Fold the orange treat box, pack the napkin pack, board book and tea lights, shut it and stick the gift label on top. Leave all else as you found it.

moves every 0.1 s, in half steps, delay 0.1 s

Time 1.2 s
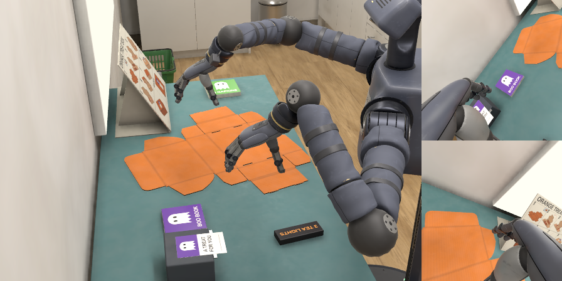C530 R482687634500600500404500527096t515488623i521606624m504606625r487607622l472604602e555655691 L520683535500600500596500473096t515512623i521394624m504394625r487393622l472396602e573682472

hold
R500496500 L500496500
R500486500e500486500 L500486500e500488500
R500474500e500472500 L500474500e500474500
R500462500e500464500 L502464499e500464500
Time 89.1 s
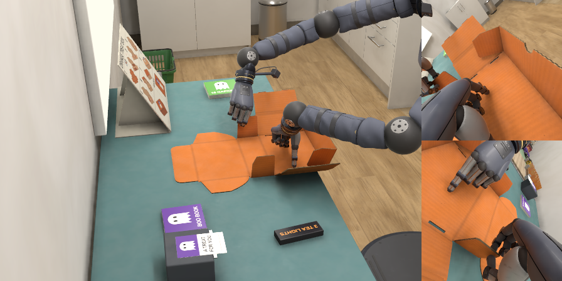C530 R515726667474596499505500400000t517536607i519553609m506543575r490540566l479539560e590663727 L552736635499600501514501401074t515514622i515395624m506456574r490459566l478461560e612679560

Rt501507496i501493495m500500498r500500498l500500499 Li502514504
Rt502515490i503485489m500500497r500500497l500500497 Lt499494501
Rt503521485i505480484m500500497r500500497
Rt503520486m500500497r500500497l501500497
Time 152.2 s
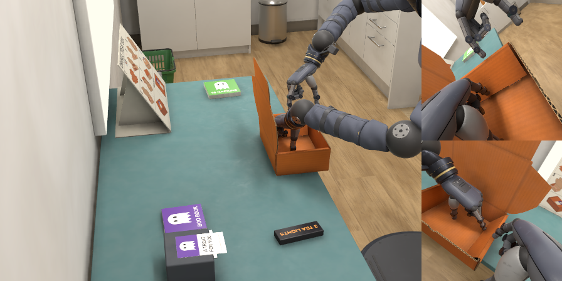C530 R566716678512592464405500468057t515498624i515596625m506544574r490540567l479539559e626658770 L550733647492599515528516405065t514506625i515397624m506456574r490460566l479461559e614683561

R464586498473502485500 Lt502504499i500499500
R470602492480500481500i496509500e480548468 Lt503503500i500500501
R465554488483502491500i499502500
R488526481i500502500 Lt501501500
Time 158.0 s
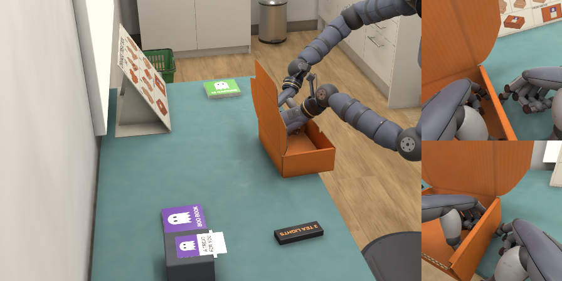C530 R555734676523576439406501465058t515498624i516597626m506544574r490540567l479539559e622669763 L550734666490590542598502519050t514498624i512408624m506457573r490460565l479460559e631703589

R506498498 L505514503
R504498499 L505512503
Ri505496501
Ri503497501
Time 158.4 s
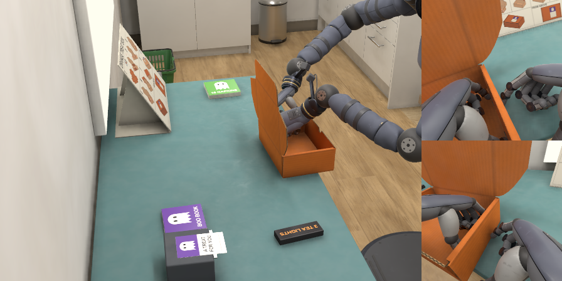C530 R555734677524576439407501464056t515498624i520593626m506544574r490540567l479539559e622669763 L550734665491590542598502519050t516497624i514408625m506457573r490460565l479460559e631704589

Ri502498501
hold
R506496494i501499501 L503508503
R510494497i500500501 L501504502
R513478502502496508500i501500500e505478515 L501498496
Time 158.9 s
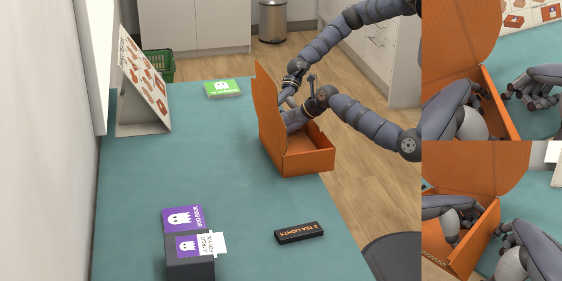C530 R555733677524576439407501463056t515498624i519594627m506544574r490540567l479539559e623669763 L550734665491590542598501519050t516497624i514408625m506457573r490460565l479460559e631704588

R516456512508494519500i500500499e513460529 L504492486
R513454515508494520500e514464527 L505490484
R507478508503496511500i496502499e508482512 L503494491t500501500i500499500m500500502r500500501l500501501
R502496501e502498501
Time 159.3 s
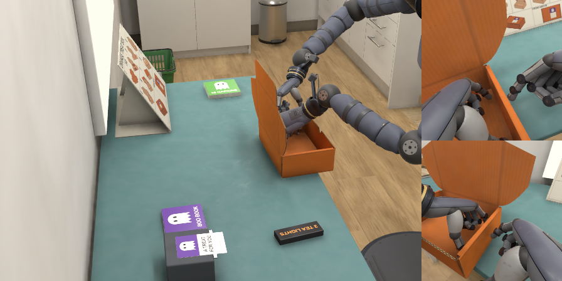C530 R558726679517581444409492460056t515498624i519594626m506544574r490540567l479539559e625663768 L551733663490590542598502518050t516498624i515409625m506457573r490460565l479460559e632704586

Ri497502500
hold
hold
hold
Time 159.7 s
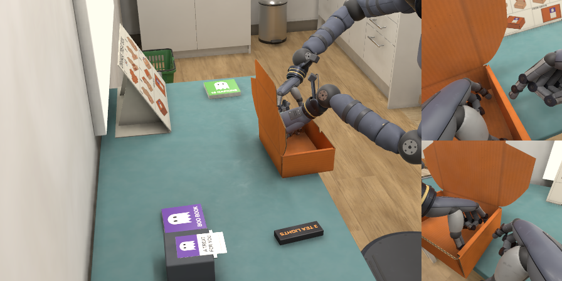C530 R558726679517581444409492460057t515498624i515596626m506544574r490540567l479539559e625663768 L550733663491590542598502518051t516498624i515408625m506457575r490460566l479461560e632704586

R504500499
hold
R502500501
hold
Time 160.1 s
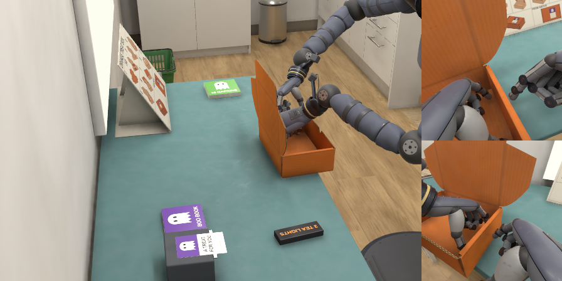C530 R558726679517581444409492460057t515498624i515596626m506544574r490540567l479539559e625662768 L550733663491590542598502518051t516498624i515408625m506457575r490460566l479461560e632704586

hold
R501484504 L511488459
R502470506 L521480416501500498500e520504423
R506464505503500503500 L527486396503500495500e528500406
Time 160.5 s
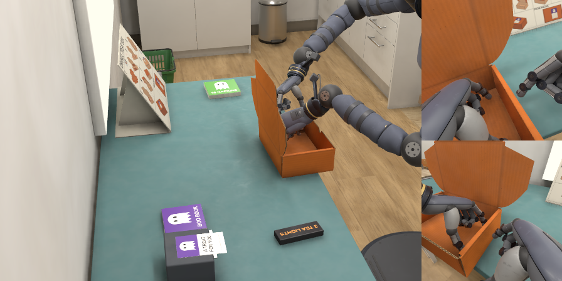C530 R558724680517581443409492460057t515498624i515596626m506544574r490540567l479539559e626662769 L552731657491590542598502518051t516498624i515408625m506457575r490460566l479461560e633704583

R509468501504502507500 L525494396505500494500e533498410
R510474499505504511500 L522498408505500494500e534494421
R512478498507504515500 L518500423503500495500e532490434
R514478498508504519500 L511500447e521492454
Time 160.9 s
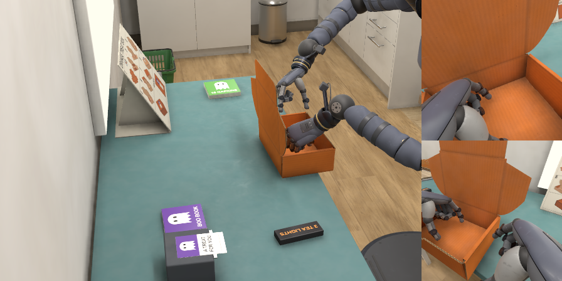C530 R560717680511584446409487461057t515498624i515596626m506544574r490540567l479539559e628657772 L557730636494589544598498518051t516498624i515408625m506457575r490460566l479461560e640704564

R515482493510504518500 L507504467501500498500e515494473
R511492488515504521500 L505514482e510498486
R508502485521508521500 L501524491
R505508482523510522500 L501520496
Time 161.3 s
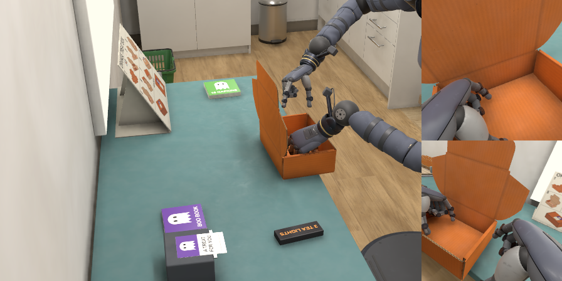C530 R562715679497589455410477462057t515498624i515596626m506544574r490540567l479539559e632658773 L559731629495589545598496518051t516498624i515408625m506457575r490460566l479461560e643702557

R503508482524510524500
R505506484524510524500
R505506484523510522500
R504508484523508522500
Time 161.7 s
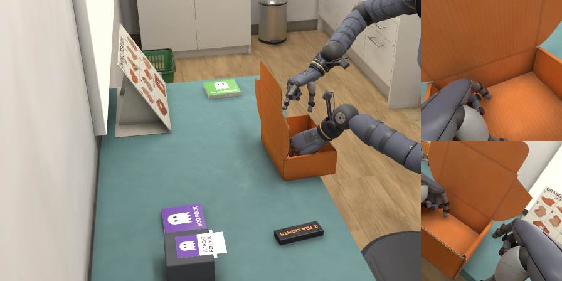C530 R563716676478593472412469465057t515498624i515596626m506544574r490540567l479539559e634669769 L559733629495589545598496518051t516498624i515408625m506457575r490460566l479461560e644703557

R504508484523508522500
R503504489515506514500
hold
hold
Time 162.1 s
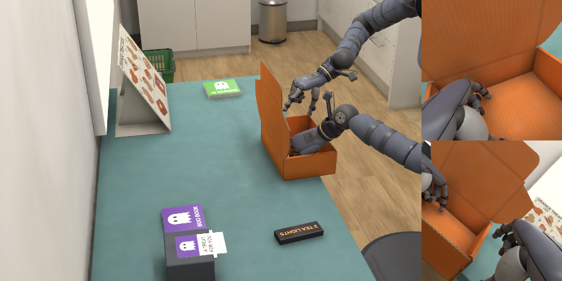C530 R563718674465593486414462465057t515498624i515596626m506544574r490540567l479539559e634678764 L559733629495589545598496518051t516498624i515408625m506457575r490460566l479461560e644703557

hold
hold
R505506482 L500508500
R508512464500502500500e486526473 L500514500
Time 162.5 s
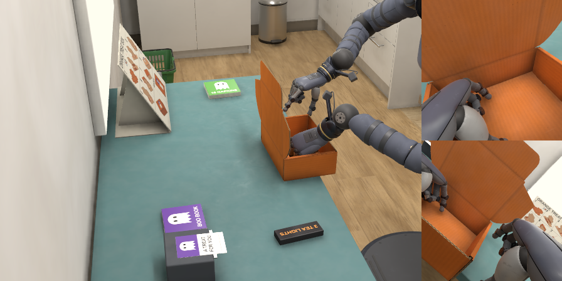C530 R563718673465593486414462465057t515498624i515596626m506544574r490540567l479539559e634678763 L559733629495589545598496518051t516498624i515408625m506457575r490460566l479461560e644703557

R506516473e489522478 L500512500
R501514491e500510492 Lt499500500
R500516500e505506496
R498518501
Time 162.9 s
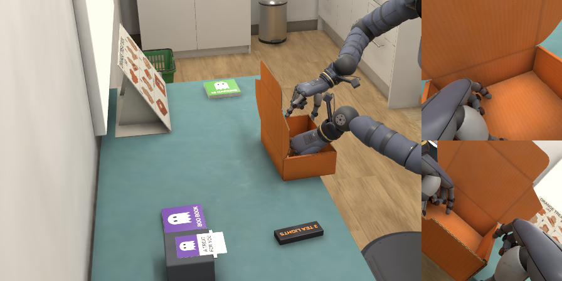C530 R564721669465593486414462465058t515498624i515597626m506544574r490540567l479539559e632682760 L558734629494589545598497518052t515498624i516407625m506457575r490460566l479461560e645703557

R500524500i500498500 Li499501501
R502528501
R499526502503500495500i501494501
Ri501491502
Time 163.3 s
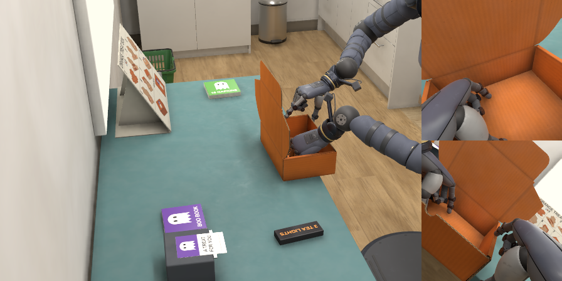C530 R565723669463592485415460465061t515498624i514603623m506544574r490540567l479539559e634683759 L559734629494589545598497518052t515498624i515406626m506457575r490460566l479461560e645703557

R496520501i502489502 Li498503500
Ri502488503
Ri502487503 Li499504500
Ri501486503
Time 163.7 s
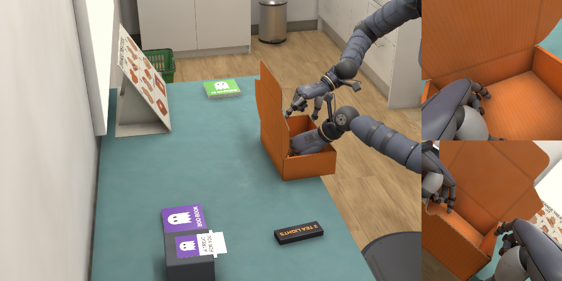C530 R564723669462591485415459465060t515498624i515602623m506544574r490540567l479539559e634683759 L559734629494589545598497518052t515498624i515406625m506457575r490460566l479461560e645703557

Ri501484503
R499524502i501484503 Li499504500
R499532504i502483503
R502538506i502482503 Li499504500
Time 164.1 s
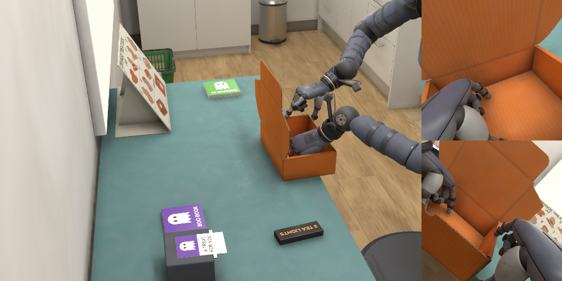C530 R564723668462591485416459465060t515498624i515601624m506544574r490540567l479539559e634684759 L559734629494589545598497518052t515498624i515407625m506457575r490460566l479461560e645703557

Ri502481503
R499534504i502478504
Ri502476504
Ri502475504
Ri502474504
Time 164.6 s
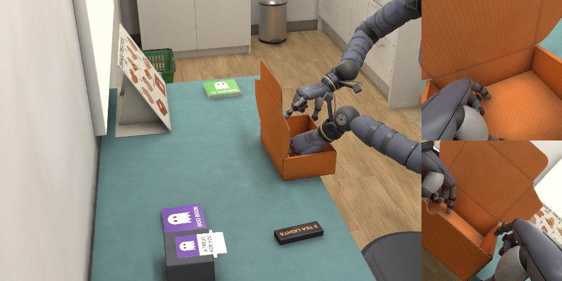C530 R564723669460590484416457465060t515498624i515602624m506544574r490540567l479539559e635684759 L559734629494589545598497518051t515498624i515408625m506457575r490460566l479461560e645703557

Ri502473503 Li499503501
R499526502i502472503
R498508501i502471503
R498496501i502471502 L498508499i500503500
R500488500i502473502
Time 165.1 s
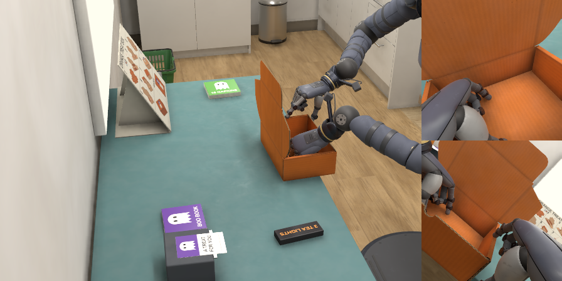C530 R564722668462591485416459466057t515498624i515595626m506544574r490540567l479539559e634684759 L559734629494589545598498518051t515498624i515409626m506457575r490460566l479461560e645703557

R504482501
R506474505i501485500 Li499498500
R502476506i500496499 Li499497500
R499486502i499514499 Li499497500
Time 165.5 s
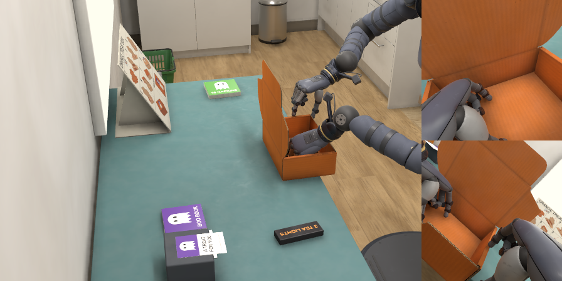C530 R565717669465593486414462465046t515497624i517572627m506544574r490540567l479539559e632682760 L559734629494589545598497518050t515498624i515411626m506457575r490460566l479461560e645703557

Ri498521499
Ri499518499 Li499496499
hold
Li498495499
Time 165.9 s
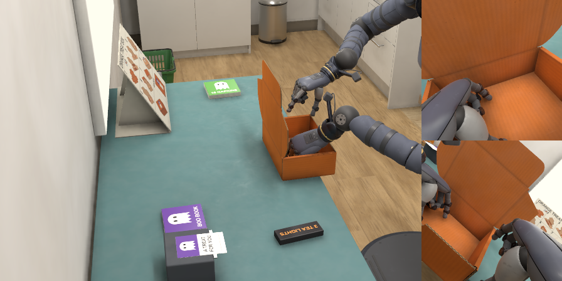C530 R565716669466593486414463465056t515498624i515594626m506544574r490540567l479539559e632681760 L559734629494589545598497518050t515498624i515410626m506457575r490460566l479461560e645703557

hold
R496502499
Li499496499
hold
